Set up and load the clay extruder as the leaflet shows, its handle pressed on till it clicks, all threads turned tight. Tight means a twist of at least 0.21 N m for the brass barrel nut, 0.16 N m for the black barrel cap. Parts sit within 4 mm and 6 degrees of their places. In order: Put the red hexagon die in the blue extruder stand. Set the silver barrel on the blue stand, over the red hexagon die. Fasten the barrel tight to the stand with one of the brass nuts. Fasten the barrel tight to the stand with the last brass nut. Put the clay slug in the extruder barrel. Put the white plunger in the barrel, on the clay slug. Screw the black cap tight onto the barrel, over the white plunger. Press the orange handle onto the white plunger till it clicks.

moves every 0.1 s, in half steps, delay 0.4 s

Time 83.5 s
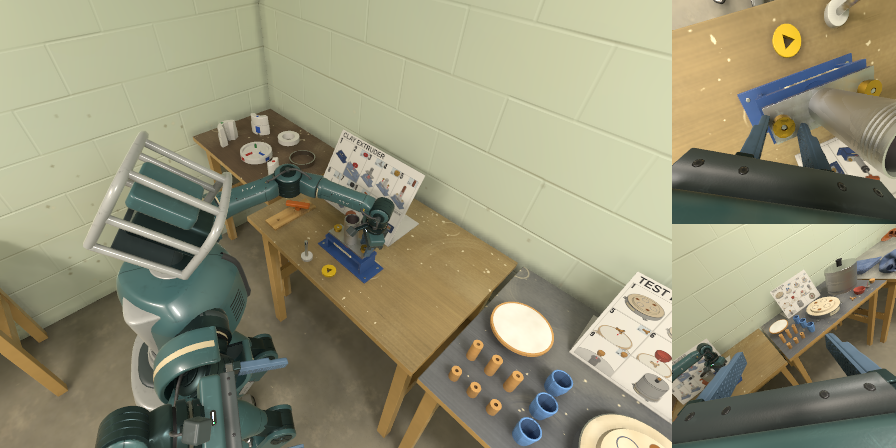C544 R488644302590530531526520406110e428694251 L530732459484597517483480597040e468671474

L500500500518386479500
L500500500517386480500
L500500500517386480500
L500500500517386480500
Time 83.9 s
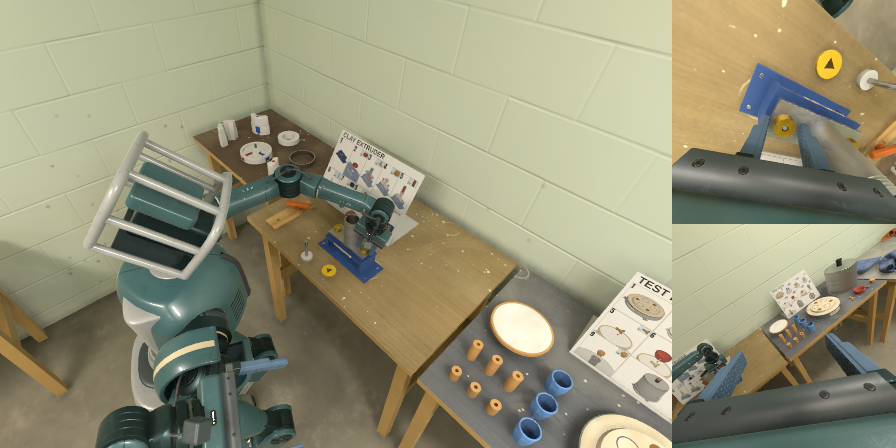C544 R488644302590530531526520406110e428694251 L530732459484597518413478545040e468671474

L500500500518386479500
L500500500518386479500
L500500500517388480500
L500500500517388480500
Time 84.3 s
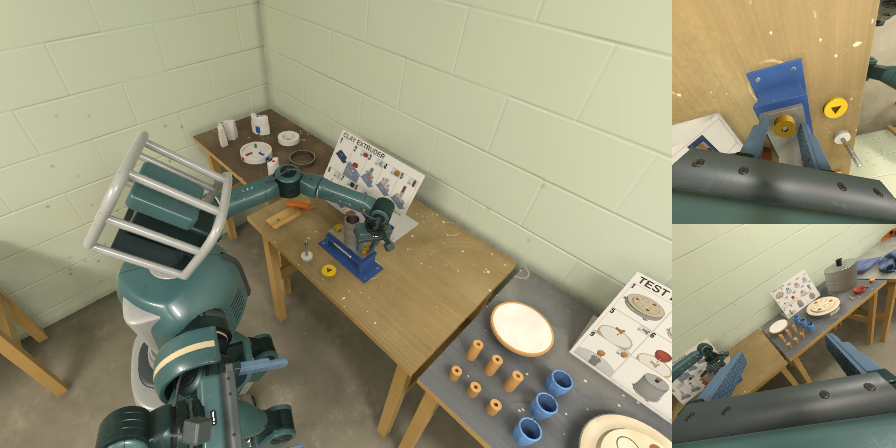C544 R488644302590530531526520406110e428694251 L530732459484597517404489475040e468671474

L500500500517386480500
L500500500518386479500e500492500
L500500500518386479500
L500500500517388480500
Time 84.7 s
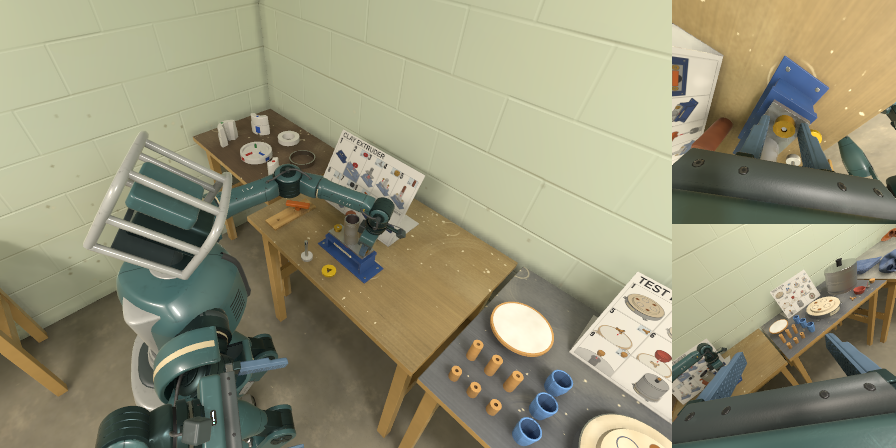C544 R488644302590530531526520406110e428694251 L530732459484597517461510408040e468671474

L500502500517388480500
L500500500517386480500
L500500500517386480500
L500500500517386480500
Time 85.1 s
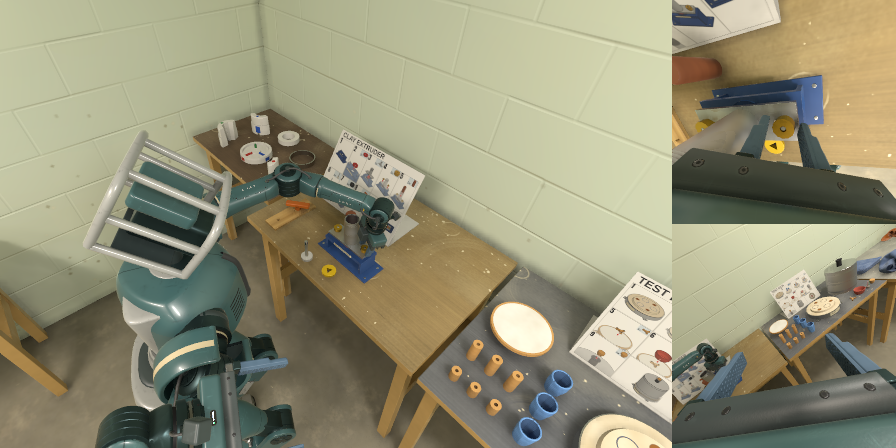C544 R488644302590530531526520406110e427693251 L530732459485597518542523412040e468670474

L500500500517386480500
L500500500517386480500
L500500500517392480485
L500500500512420487500
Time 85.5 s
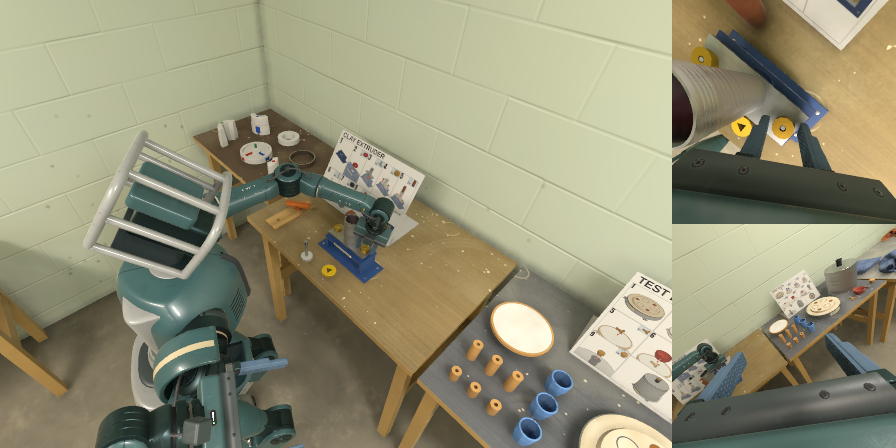C544 R488644302590530531526520406110e427694251 L530732459484597517594520473040e468670474

L500500500508454493500
L502500501501492498500
L502500501498522503500
L502500501491556508500
